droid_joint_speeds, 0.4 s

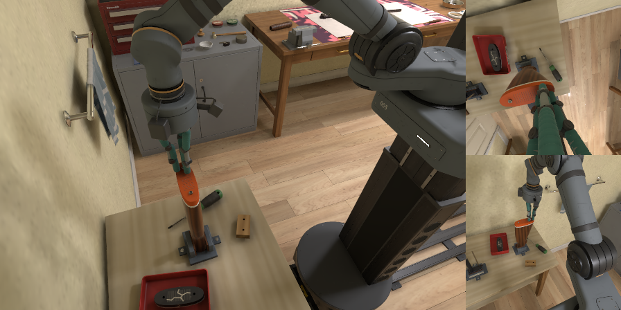R joints 15 -13 47 80 -17 62 -50, 650 -49 286, -1 0 -100, 54 -84 0, 14. Torso joints 925. Base. Camera 656 417 777, -19 -68 -71, -96 27 0

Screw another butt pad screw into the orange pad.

[0.18, -0.25, 0.02, -0.05, -0.01, 0.02, -2.12, 0.89, 0.000, 0.000, 0.000, 0.000]
